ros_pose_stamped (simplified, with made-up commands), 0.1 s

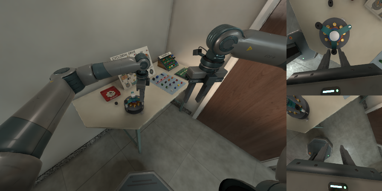R 438 -264 1008, 0 0 -100, 0 -100 0, 50. L 595 -30 874, 0 0 -100, 98 -19 0, 32. Base. Camera 137 -7 1349, 71 -5 -70, -7 -100 0
right_pose: {position: {x: 0.4384, y: -0.2637, z: 1.0081}, orientation: {x: -1.000, y: 0.001, z: 0.001, w: 0.001}}
right_gripper: {position: 0.0500}
left_pose: {position: {x: 0.5945, y: -0.0302, z: 0.8738}, orientation: {x: -0.772, y: -0.636, z: 0.001, w: 0.001}}
left_gripper: {position: 0.0323}
base: {forward: 0.0000, left: 0.0000, turn_left: 0.000}

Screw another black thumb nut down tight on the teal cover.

right_pose: {position: {x: 0.4386, y: -0.2635, z: 1.0082}, orientation: {x: -1.000, y: 0.001, z: 0.001, w: 0.000}}
left_pose: {position: {x: 0.5944, y: -0.0310, z: 0.8738}, orientation: {x: -0.783, y: -0.622, z: -0.003, w: -0.001}}
left_gripper: {position: 0.0003}
base: {forward: -0.0001, left: 0.0000, turn_left: 0.000}
